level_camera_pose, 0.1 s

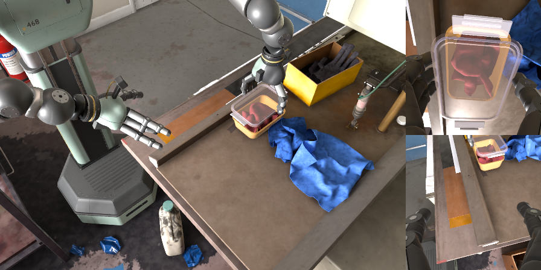R -142 606 556, 71 55 44, 51 3 -86, 120, tips 0 -70 145, 23 103 129, 0 68 146, -23 103 129. L 184 692 688, 0 100 0, 67 0 -74, 102, tips 0 63 145, 23 -56 146, 0 -57 146, -23 -57 147. Camera 789, 0 78 62, 100 0 0
R464651389571555544551503414120t500500500i500500500m500500500r500500500 L546673422500600500567500426102t500500500i500500500m500500500r500500500

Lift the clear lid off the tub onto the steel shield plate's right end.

R459649388570555546553504415120i500499501 L546673422500600500567500426088t500469501i500515501m500517501r500517501
